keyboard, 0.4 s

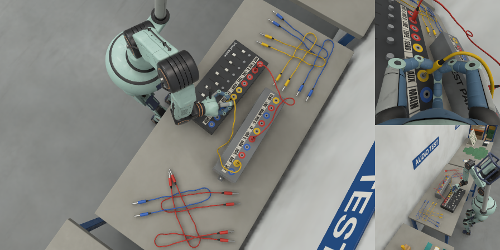R 199 1191 359, 91 28 31, 36 -15 -92, 8, tips 0 -17 132, 6 8 129, -7 5 132. Base. Camera 2143, 0 98 21, 100 0 0

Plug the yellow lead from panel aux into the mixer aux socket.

> f6 x8 thumb 0 1 -1 index 0 -1 0 middle 1 1 1
